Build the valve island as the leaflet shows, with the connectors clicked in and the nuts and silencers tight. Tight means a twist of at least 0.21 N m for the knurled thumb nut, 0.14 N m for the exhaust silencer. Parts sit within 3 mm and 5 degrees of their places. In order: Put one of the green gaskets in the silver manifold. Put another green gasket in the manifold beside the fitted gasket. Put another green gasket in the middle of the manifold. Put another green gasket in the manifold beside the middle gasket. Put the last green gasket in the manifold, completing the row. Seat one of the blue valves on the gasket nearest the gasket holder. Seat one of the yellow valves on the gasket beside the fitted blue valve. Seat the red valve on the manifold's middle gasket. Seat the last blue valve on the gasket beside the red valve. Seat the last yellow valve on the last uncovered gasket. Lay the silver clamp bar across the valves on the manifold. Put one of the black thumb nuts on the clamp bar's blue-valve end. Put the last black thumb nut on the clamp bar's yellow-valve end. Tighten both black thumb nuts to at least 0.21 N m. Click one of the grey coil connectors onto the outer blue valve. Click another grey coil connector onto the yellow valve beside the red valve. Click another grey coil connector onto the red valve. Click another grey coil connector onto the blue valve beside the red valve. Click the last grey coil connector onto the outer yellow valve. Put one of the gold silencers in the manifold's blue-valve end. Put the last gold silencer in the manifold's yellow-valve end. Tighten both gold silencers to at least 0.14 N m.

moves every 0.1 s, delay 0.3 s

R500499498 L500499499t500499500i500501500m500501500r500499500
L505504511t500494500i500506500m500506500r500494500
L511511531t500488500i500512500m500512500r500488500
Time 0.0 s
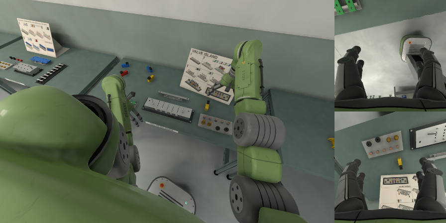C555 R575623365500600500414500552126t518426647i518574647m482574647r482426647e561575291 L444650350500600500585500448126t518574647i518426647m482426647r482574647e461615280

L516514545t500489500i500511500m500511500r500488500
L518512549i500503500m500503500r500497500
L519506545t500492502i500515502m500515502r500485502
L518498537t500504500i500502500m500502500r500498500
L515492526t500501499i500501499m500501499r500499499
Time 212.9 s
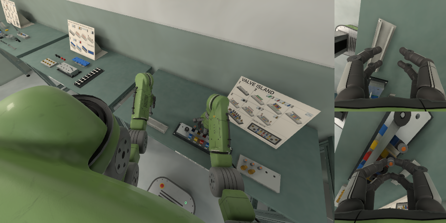C555 R555667339499600501484499599010t519489645i518515645m482505643r482496643e551623265 L470667377500600500518500598038t518527647i518473647m482473647r482527647e466621302

R502498499
hold
hold
hold
R502498499t500521489i500469484m500477487r500523486
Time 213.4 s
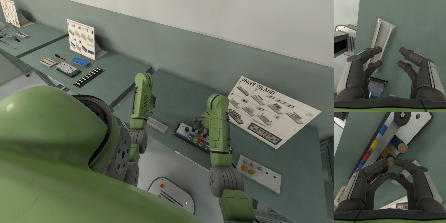C555 R555666338499600499484501599010t519488646i518515646m482505643r482496643e551622264 L470667376500600500518500598038t518527647i518473647m482473647r482527647e465621301

Rt500507497i500488496m500492496r500508496
Rt500499500i500500501m500501500r500499500
Rt500499500i500501500
Rt500499500i500501500m500501500r500499500
Rt500499500i500502499m500501500r500498500
Rt500495499i500505499m500507500r500493500
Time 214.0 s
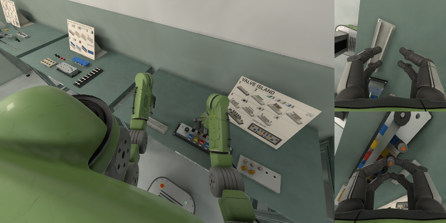C555 R555666338500600500484500599013t519487646i518516647m482507643r482495643e551622264 L470667376500600500518500598038t518527647i518473647m482473647r482527647e465621301

R500498499t499493500i500506500m500509502r500489502
Rt499495500i500504500m500510502r500489502
R500496498i500500501m500507502r500492502
R502488497i500498500
R506482495m500503501r500497501
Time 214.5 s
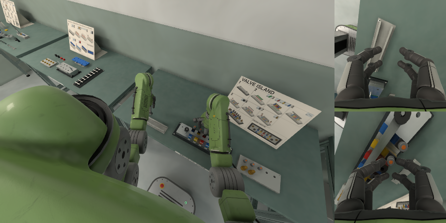C555 R555666338500600500484500599024t519482646i518522646m482513644r482488644e550622264 L470667376500600500518500598038t518527647i518473647m482473647r482527647e465621301

R515486489
R526494481
R538498474
R546501470
R550502467
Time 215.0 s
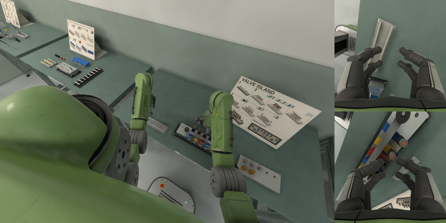C555 R558661336500600500484500599026t518479646i518521646m482520646r482480646e552621263 L470667376500600500518500598038t518527647i518473647m482473647r482527647e465621301

R550503467
R550504467
R550505467
R551508466
R551512466500501499500
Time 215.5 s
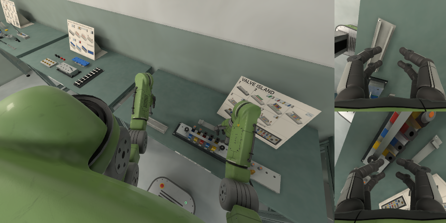C555 R581661322499600500484500599026t518479646i518521646m482521646r482479646e558622252 L470667376500600500518500598038t518527647i518473647m482473647r482527647e465621301

R551515466
R551515467
R550515467
R549516468
R546515470
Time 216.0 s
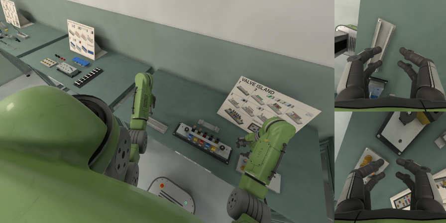C555 R607666305499600501485499599026t518479646i518521646m482521646r482479646e565625244 L470667376500600500518500598038t518527647i518473647m482473647r482527647e465621301

R539515474
R528515481
R517513488
R507507495
hold
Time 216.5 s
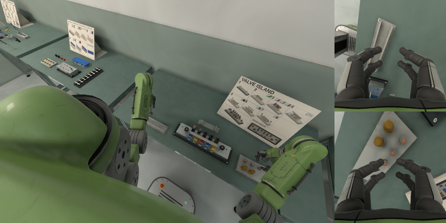C555 R631674289499600500485500599026t518479646i518521646m482521646r482479646e573627241 L470667376500600500518500598038t518527647i518473647m482473647r482527647e465621301

hold
hold
hold
hold
hold
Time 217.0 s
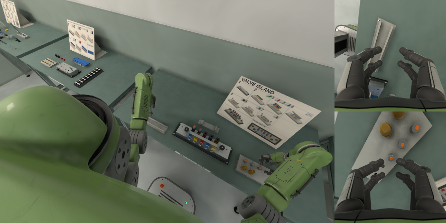C555 R636678287500600500485500599026t518479646i518521646m482521646r482479646e575627240 L470667376500600500518500598038t518527647i518473647m482473647r482527647e465621301

R499500500
hold
R499499499
R499499499
hold
R499503500
R498509500
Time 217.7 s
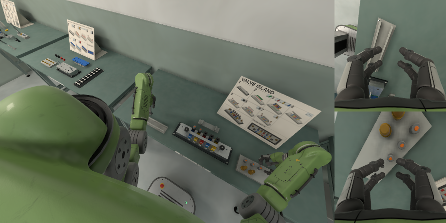C555 R635678287500600500485500599026t518479646i518521646m482521646r482479646e575627240 L470667376500600500518500598038t518527647i518473647m482473647r482527647e465621301

R498512500
R499511500
R500507499500500500500
R500503499
hold
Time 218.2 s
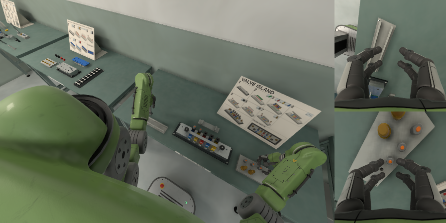C555 R635682287500600500485500599026t518479646i518521646m482521646r482479646e574628240 L470667376500600500518500598038t518527647i518473647m482473647r482527647e465621301

hold
Rt500499500
R499499499t500505500i500494500m500494500r500506500
Rt500510500i500490500m500490500r500510500
Rt500502500i500495499m500495499r500505499
Rt500500501i500499500m500499500r500501500
R500500499i500499500m500499500r500501500
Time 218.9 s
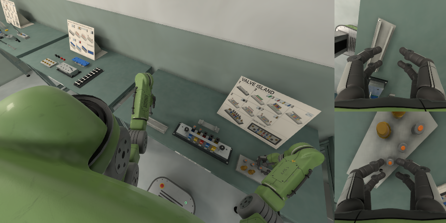C555 R635683287500600500485500599021t518482646i518519647m482518647r482482646e574629240 L470667376500600500518500598038t518527647i518473647m482473647r482527647e465621301

Rt500505499i500494499m500495499r500505499
Rt500506498i500492498m500493498r500507498
hold
R499498499
R499493499
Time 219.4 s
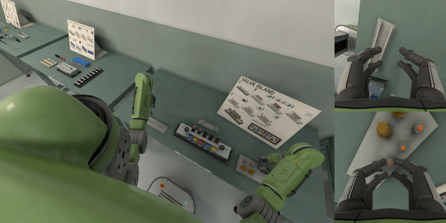C555 R635683287500600500485500599014t518485647i518515647m482512646r482488646e574629240 L470667376500600500518500598038t518527647i518473647m482473647r482527647e465621301

R499487500
R496478502
R490472505
R479474513m500499500r500501500
R468481520
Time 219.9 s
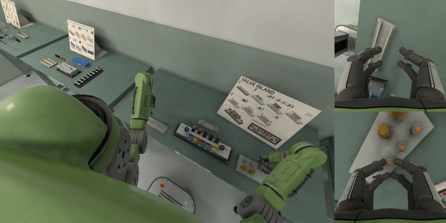C555 R635680287500600500485500599014t518485647i518515647m482508644r482492644e574628240 L470667376500600500518500598038t518527647i518473647m482473647r482527647e465621301

R458486526
R453486530
R451486531
R451486531
R451486531
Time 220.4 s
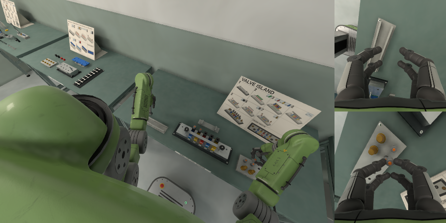C555 R620669297501600500485500599014t518485647i518515647m482508645r482492645e569626242 L470667376500600500518500598038t518527647i518473647m482473647r482527647e465621301

R451487531
R450488531
R451489531
R452492530
R452494530
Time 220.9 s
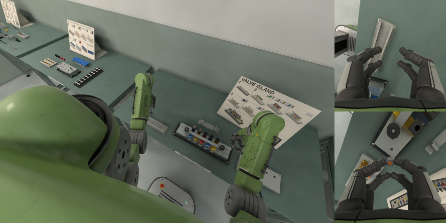C555 R594662314501600500485501599014t518485647i518515647m482508645r482492645e562624247 L470667376500600500518500598038t518527647i518473647m482473647r482527647e465621301

R454495528
R460495525
R471495518i500492497
R482495510
R492496503
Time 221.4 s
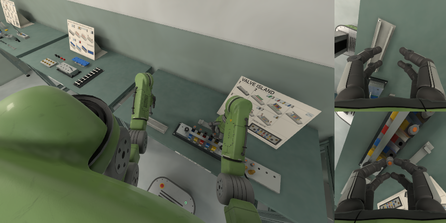C555 R570659330501600499485501599014t518485647i518515647m482508645r482492645e556622257 L470667376500600500518500598038t518527647i518473647m482473647r482527647e465621301

R498498500
hold
hold
hold
hold
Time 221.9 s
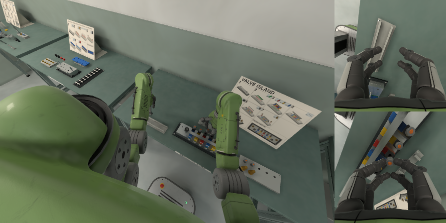C555 R563658334500600500485500599013t518485647i518514647m482508645r482492645e553621262 L470667376500600500518500598038t518527647i518473647m482473647r482527647e465621301

hold
R501499498
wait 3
R500506498
R499513498
R499515498
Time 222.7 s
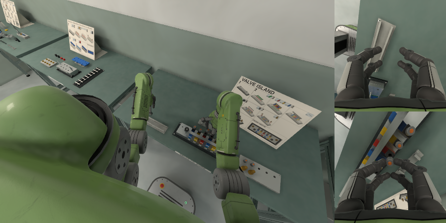C555 R563658334500600500485500599013t518485647i518514647m482508645r482492645e553621262 L470667376500600500518500598038t518527647i518473647m482473647r482527647e465621301

R499512499
R500510499
R500508499
R501505498
hold
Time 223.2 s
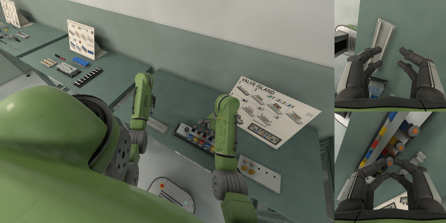C555 R563663334500600500485500599013t518485647i518514647m482508645r482492645e553624261 L470667376500600500518500598038t518527647i518473647m482473647r482527647e465621301

hold
hold
R500500498t500512495i500483492m500490495r500510495
R500501498t500521490i500470484m500478487r500522487
R500502499t500528484i500461475m500469478r500531478
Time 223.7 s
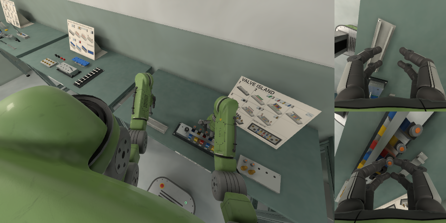C555 R563666334500600500485500599013t518485647i518514646m482508645r482492645e553626261 L470667376500600500518500598038t518527647i518473647m482473647r482527647e465621301

R501503499m500470480r500530480
R501505498t500528485
R501507498
R501509498
R501511498
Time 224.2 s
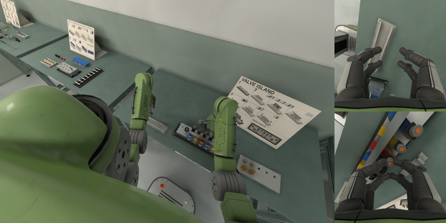C555 R563666334500600500485500599010t518487646i518513646m482505643r482495643e553626261 L470667376500600500518500598038t518527647i518473647m482473647r482527647e465621301

R501511498
R501509498
R501504498
R501499498
R501498499
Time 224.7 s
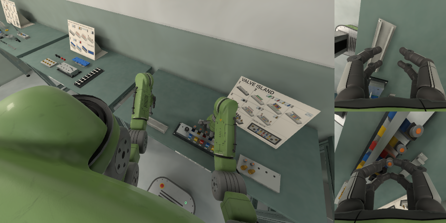C555 R563667335499600501485499599010t518487646i518513645m482505643r482495643e554626262 L470667377500600500518500598038t518527647i518473647m482473647r482527647e466621302

hold
R501499498
hold
Rt500522489i500470484m500477486r500523486
Rt500507497i500489496m500492496r500508496
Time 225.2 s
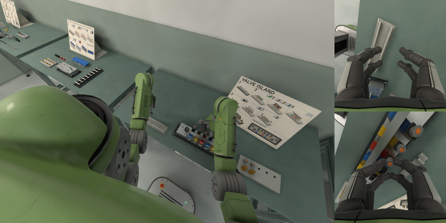C555 R562666334500600500485500599010t518486646i518513645m482505643r482495643e553626261 L470667376500600500518500598038t518527647i518473647m482473647r482527647e465621301

R501498499t500499500i500500501m500501500r500499500
Rt500499500i500501500
Rt500499500i500501500m500501500r500499500
R501499498t500499500i500502499m500501500r500499500
Rt500495499i500505499m500507500r500493500
Rt500494500i500506500m500510502r500490502
Rt500497500m500510502r500490502e501494501
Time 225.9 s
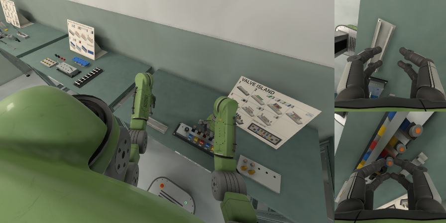C555 R563666334500600500485500599016t518484646i518515647m482507644r482493644e553626261 L470667376500600500518500598038t518527647i518473647m482473647r482527647e465621301

Ri500502500m500508502r500492502
R500497498
R504487497m500503501r500497501
R509480493i500500501
R520484486
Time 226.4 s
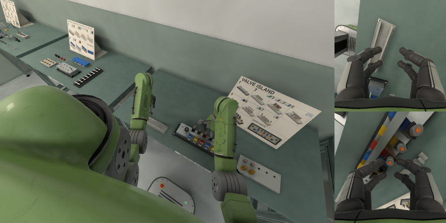C555 R563666334500600500485500599026t518479646i518521646m482518645r482482645e553625260 L470667376500600500518500598038t518527647i518473647m482473647r482527647e465621301

R531494478
R542501471
R549504467
R552505466
R552506466
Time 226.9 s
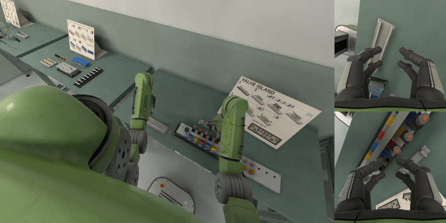C555 R570660329500600500485500599026t518479646i518521647m482521646r482479646e556623257 L470667376500600500518500598038t518527647i518473647m482473647r482527647e465621301

R552511465
R552515465
R552518465
R551518466
R548519468
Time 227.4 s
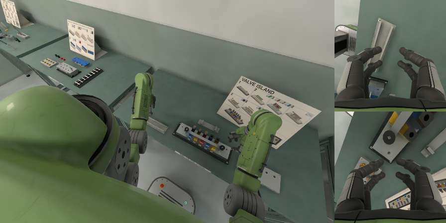C555 R596663312499600501485499599026t518479646i518521647m482521646r482479646e562625247 L470667376500600500518500598038t518527647i518473647m482473647r482527647e465621301

R543519471
R531518478
R519516486
R508510494
hold
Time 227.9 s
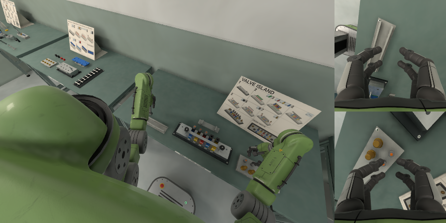C555 R621673295499600500485500599026t518479646i518521647m482521646r482479646e569629242 L470667376500600500518500598038t518527647i518473647m482473647r482527647e465621301

hold
R499500499
R499501499
R499507500
R498512501
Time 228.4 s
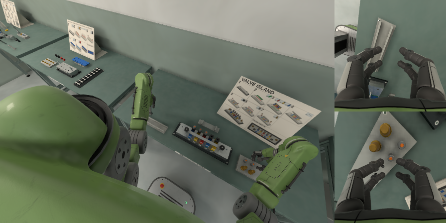C555 R627678292500600500485500599026t518479646i518521647m482521646r482479646e571630241 L470667376500600500518500598038t518527647i518473647m482473647r482527647e465621301

R499513501500500499500
R499511500
hold
hold
R500499499
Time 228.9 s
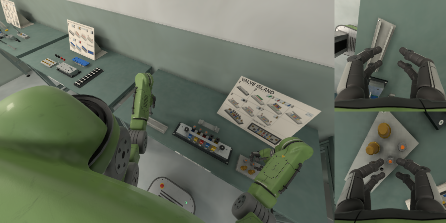C555 R626682292500600500485500599026t518479646i518521647m482521646r482479646e570631241 L470667376500600500518500598038t518527647i518473647m482473647r482527647e465621301

hold
Rt500502500i500496499m500498500r500502500
R500499499t500508500i500494499m500492500r500508500
Rt500510500i500495500m500494500r500509500
Rt500504500i500496500m500495500r500505500
Ri500499500
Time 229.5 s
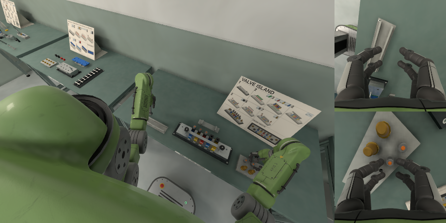C555 R626684292501600500485500599023t518480646i518519647m482520646r482480646e570632241 L470667376500600500518500598038t518527647i518473647m482473647r482527647e465621301

Rt500503498i500494497m500495498r500504498
Rt500505498i500493497m500495498r500505498
R500500499t500505498m500495498r500505498
hold
R499499499
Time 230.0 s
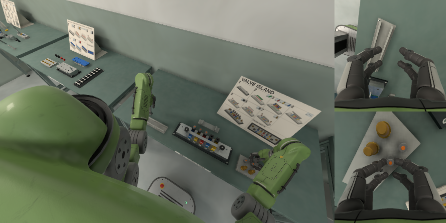C555 R626684292501600500485500599014t518486646i518516646m482512645r482489645e570632241 L470667376500600500518500598038t518527647i518473647m482473647r482527647e465621301

R499495499
R499489499
R497479501
R492473504
R483474510
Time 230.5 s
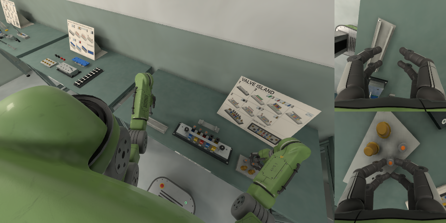C555 R626682292501600500485500599014t518486646i518516646m482508644r482492644e570632240 L470667376500600500518500598038t518527647i518473647m482473647r482527647e465621301

R474480516
R464483523
R457484528
R454485529
R454485529
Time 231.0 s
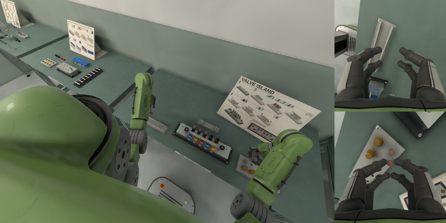C555 R618671298501600500485500599014t518486646i518516646m482508644r482492644e568629242 L470667376500600500518500598038t518527647i518473647m482473647r482527647e465621301

R454484529
R454485529
R455488528
R456491528
R459494526
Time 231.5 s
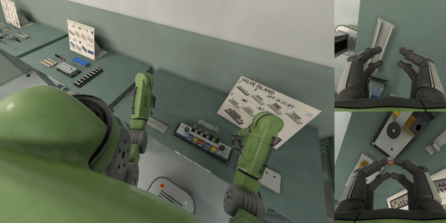C555 R595663313501600500485501599014t518486646i518516646m482508644r482492644e562626247 L470667376500600500518500598038t518527647i518473647m482473647r482527647e465621301

R464494523
R474494516
R484495509
R493496503
hold
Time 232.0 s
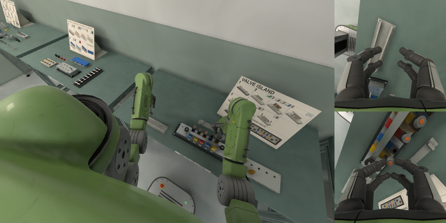C555 R574659327501600499485501599014t518486646i518516646m482508644r482492644e557624256 L470667376500600500518500598038t518527647i518473647m482473647r482527647e465621301

hold
hold
R501505498
R501511497
R501513497
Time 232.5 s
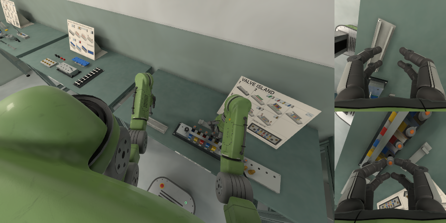C555 R571658329501600500485500599014t518486646i518516646m482508644r482492644e556623258 L470667376500600500518500598038t518527647i518473647m482473647r482527647e465621301

R501512498
R501510499
R500509498
R500505498
hold
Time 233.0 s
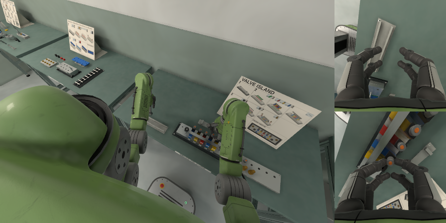C555 R571664329501600500485501599014t518486646i518516646m482508644r482492644e556626257 L470667376500600500518500598038t518527647i518473647m482473647r482527647e465621301

hold
hold
R500500499t500511496i500484495m500491496r500509496
Rt500520490i500471486m500478488r500522488
R500501498t500528485i500462477m500470480r500530480
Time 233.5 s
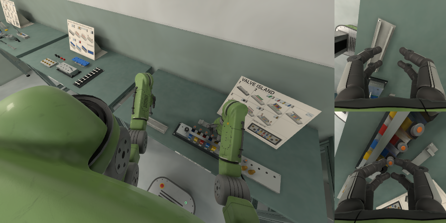C555 R571666329501600500485500599014t518486646i518516646m482508644r482492644e556627257 L470667376500600500518500598038t518527647i518473647m482473647r482527647e465621301

R500502498
R501504498t500528484i500462476m500471480r500529480
R501507499i500462477
R501509499
R501511498
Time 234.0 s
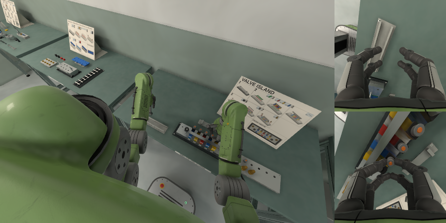C555 R571666329501600500485500599011t518488646i518515646m482505643r482495643e556628257 L470667376500600500518500598038t518527647i518473647m482473647r482527647e465621301

hold
R501509499
R501504498
R501499498
R501498499
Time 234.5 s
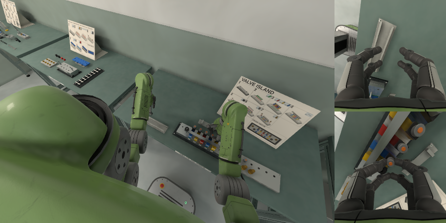C555 R571667330500600501484499599010t518488645i518514645m482505643r482495643e556628258 L470667377500600500518500598038t518527647i518473647m482473647r482527647e466621302

hold
hold
R501498498t500521489i500470484m500477486r500523486
Rt500507497i500489496m500492496r500508496
R501498499t500499500i500499500m500501500r500499500
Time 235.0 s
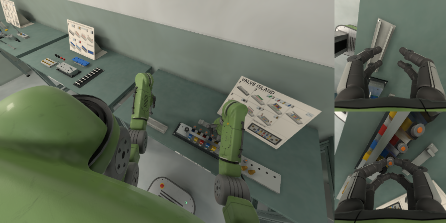C555 R571666329500600500485500599011t518488645i518514645m482505643r482495643e556628257 L470667376500600500518500598038t518527647i518473647m482473647r482527647e465621301

Rt500499500i500501500
Rt500499500i500501500m500501500r500499500
Rt500499500i500502500m500501500r500499500
Rt500495500i500504500m500507501r500493501
Rt500494500i500506500m500510502r500490502
Rt500496500i500504500m500510502r500489502
